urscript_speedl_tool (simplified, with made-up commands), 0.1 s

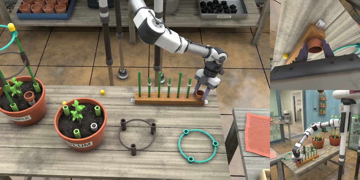R 289 1161 950, -30 90 -30, 71 0 -71, 40. Base. Camera 1218, -2 76 65, 100 3 0

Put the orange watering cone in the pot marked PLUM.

speedl(in_tool([-0.043, 0.000, -0.090, 0.00, 0.00, 0.00]), a=5)
rq_move(175)
set_base([0.000, 0.000, 0.00])
